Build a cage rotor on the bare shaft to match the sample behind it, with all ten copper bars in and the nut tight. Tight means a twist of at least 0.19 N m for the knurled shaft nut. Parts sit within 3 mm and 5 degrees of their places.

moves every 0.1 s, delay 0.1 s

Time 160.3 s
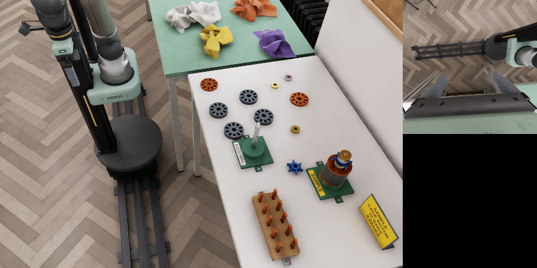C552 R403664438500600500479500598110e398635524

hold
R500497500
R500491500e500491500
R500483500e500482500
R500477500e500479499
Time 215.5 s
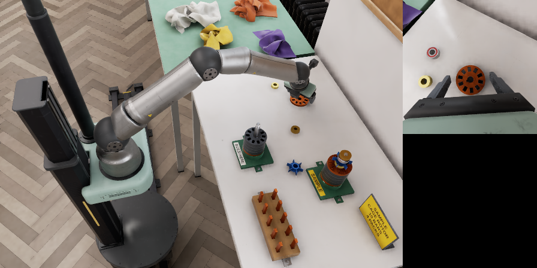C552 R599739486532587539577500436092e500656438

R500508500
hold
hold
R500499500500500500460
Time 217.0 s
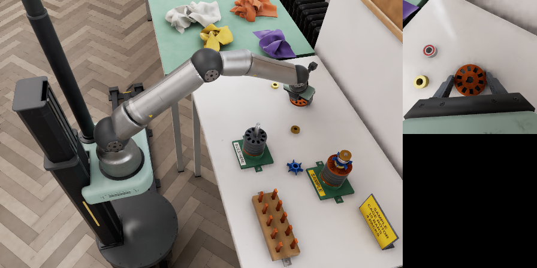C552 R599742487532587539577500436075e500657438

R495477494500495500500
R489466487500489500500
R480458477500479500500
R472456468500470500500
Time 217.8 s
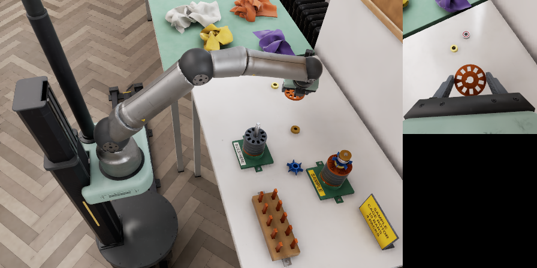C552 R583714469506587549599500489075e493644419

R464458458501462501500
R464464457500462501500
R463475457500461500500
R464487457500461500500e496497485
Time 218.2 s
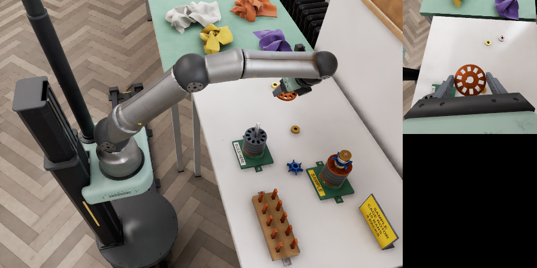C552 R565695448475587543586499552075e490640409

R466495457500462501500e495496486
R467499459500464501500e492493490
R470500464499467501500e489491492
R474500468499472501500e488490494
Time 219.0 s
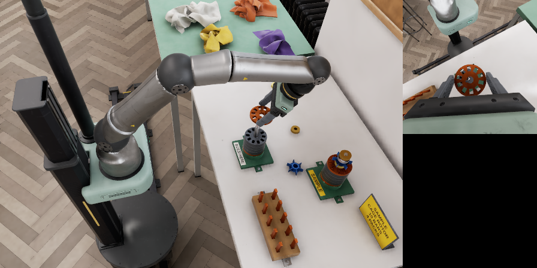C552 R542695420451587508516500599075e482634403

R498508497
R500505500
R500503500
R500503500
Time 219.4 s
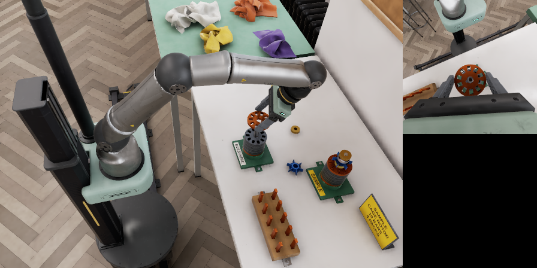C552 R541698419451587507513500599075e481634402

hold
hold
hold
R500504500
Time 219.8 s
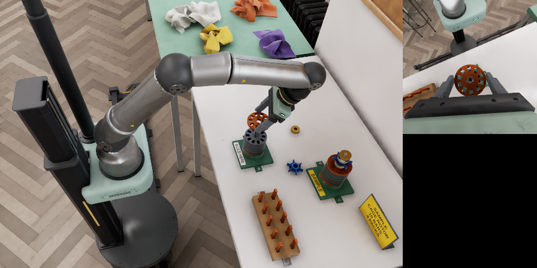C552 R541699419451587507513500599075e482634402

R500509500
R500511500
R500512500
R500512500
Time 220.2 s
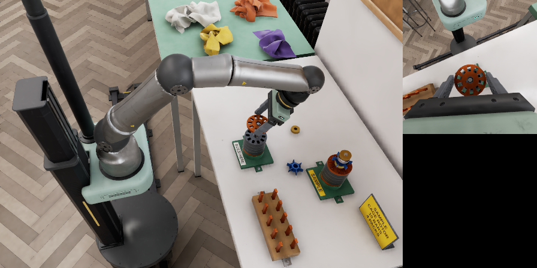C552 R541703419451587507513500599075e482634402

R500513500
R500514500
R500515500
R500516500
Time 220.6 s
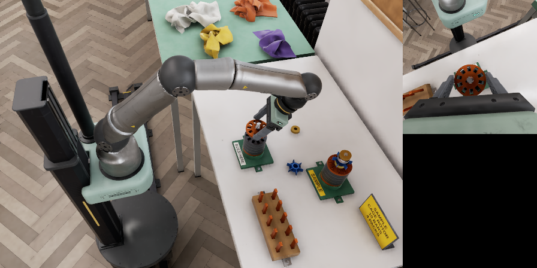C552 R541710419451587507513500599075e484635402

R500516500
R500513500
R500509500
R500505500
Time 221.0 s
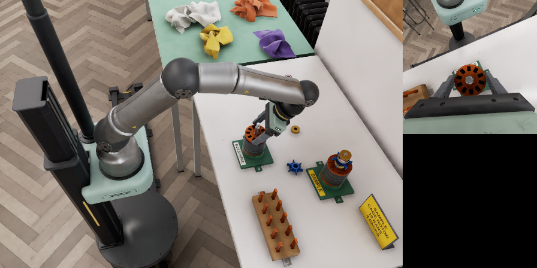C552 R541716419451587507513500599075e485637401

R500502500500500500516
hold
hold
hold
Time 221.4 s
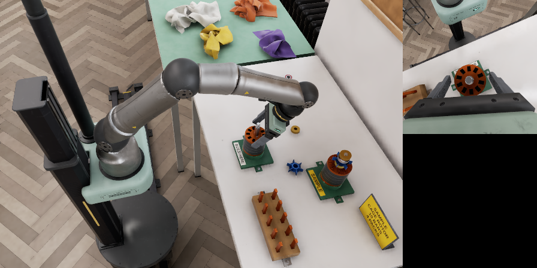C552 R541716419451587507513500599091e485637401

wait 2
R500496500
R500490500500499500500
R500482500500495499500
R500478500499490498500
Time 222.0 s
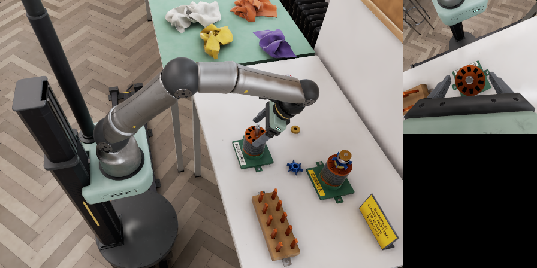C552 R541712419451587505510500600091e484636402

R500483499500482495500
R500492498501473492500
R500498496502466491500e483488501
R502500494503461490500e480487498
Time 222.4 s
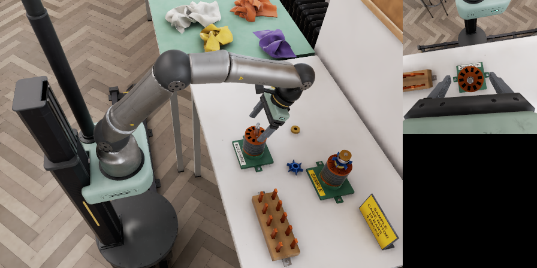C552 R541707418462592489471499596091e478631404

R505501485505460490500
R507501474506460491460
R512501459508460492460
R515500448509460493460
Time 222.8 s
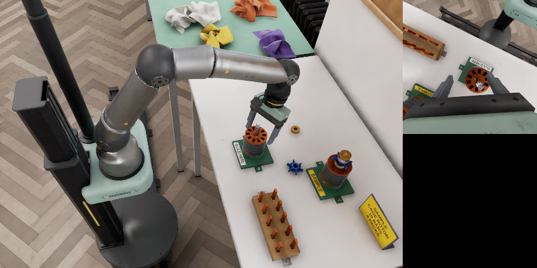C552 R545708407485597482421499561052e468626399

R516500442510460495470
R516502442510461496500
R515508445510463498500e498510461
R512514452509466499500e504516459
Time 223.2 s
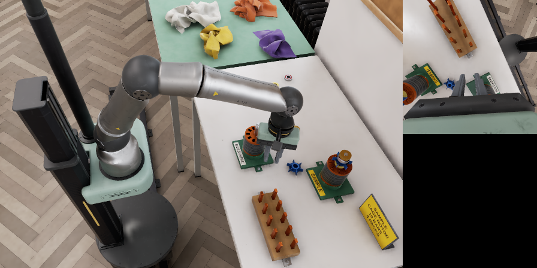C552 R551709382499600492400499507022e464627385

R509523464507475500500
R505529477504484500500
R503524489502492500500
R501514496500497500500
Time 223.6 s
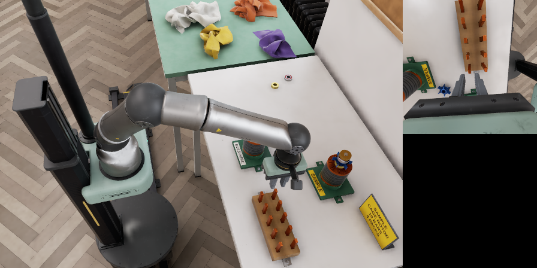C552 R554719370500600500402500480022e467633375

R500506500
R500502500500500500500
hold
hold
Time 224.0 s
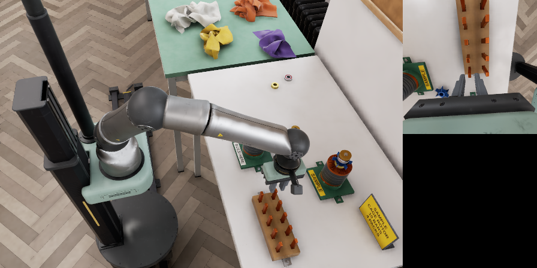C552 R554721370500600500402500479022e468634374

hold
R500503500
R500506500
R500509500
R500509500
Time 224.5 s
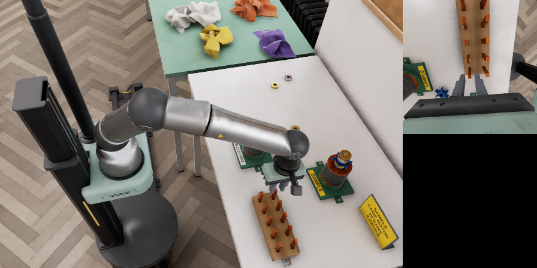C552 R554723370500600500402500479022e469635373

R500506500
R500502500
hold
R500500500500500500478
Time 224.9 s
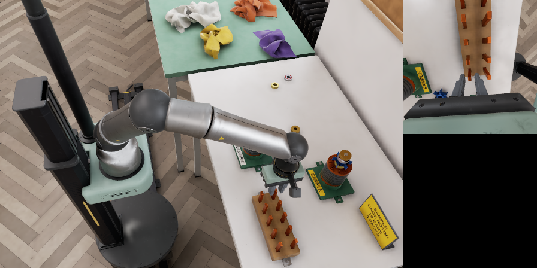C552 R554725370500600500402500479022e469635373

hold
hold
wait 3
R500496500
R500490500
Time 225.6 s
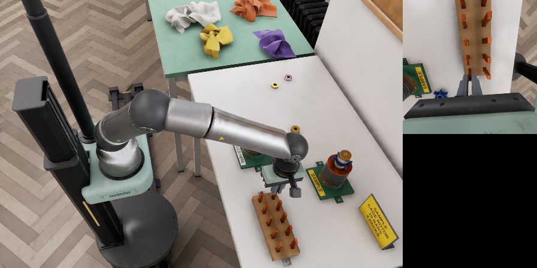C552 R554725370500600500402500479007e469635373

R500479500
R500467501500499500500
R499459507500494500500
R499457515500489500500
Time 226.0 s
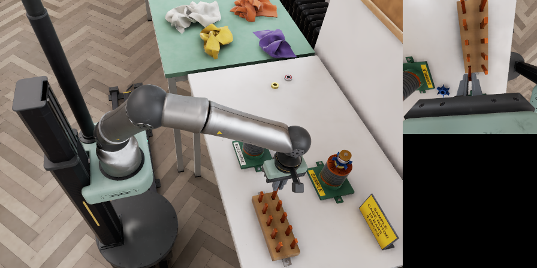C552 R554716370500600500402500479007e467633375

R498457528500480500500
R496459540500471500500
R495467547500465500500
R495478549500463500500e497496508
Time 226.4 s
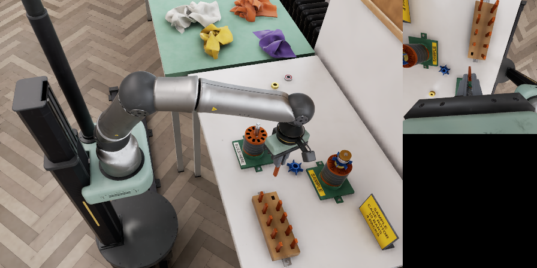C552 R552696384500600500417500445007e462627383

R495490549500463501500
R495497548500465501500
R496500544501469500500
R497501536501473500500
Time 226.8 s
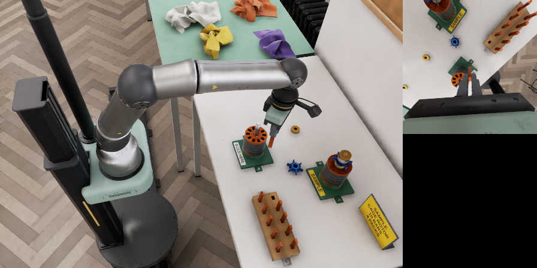C552 R551692406500600499458499409007e463627385

R497503528501478500500
R498506521500484500500
R499508513500491500500
R500510507500495500500
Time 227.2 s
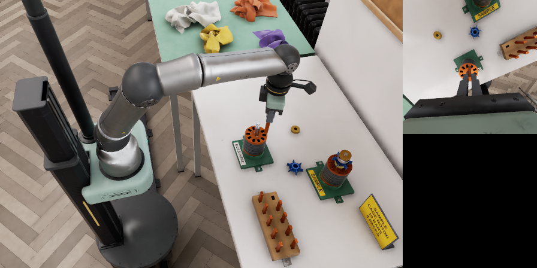C552 R550693416500600500485500401007e465627386

R499508503
R499505501
R500503500
R501503499
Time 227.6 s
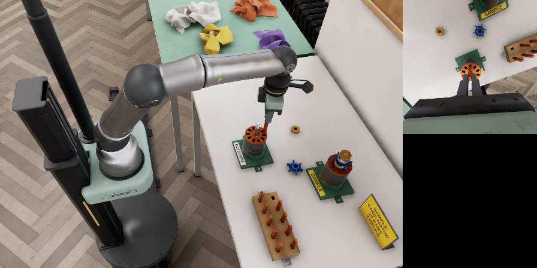C552 R549697418500600500490500401007e466628386

R500502500
hold
hold
hold
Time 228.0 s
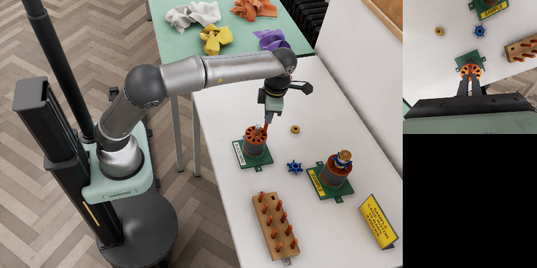C552 R549697418500600500489500401007e466628386

R500501500
R500503499
R500504499
R500504499
R500504499
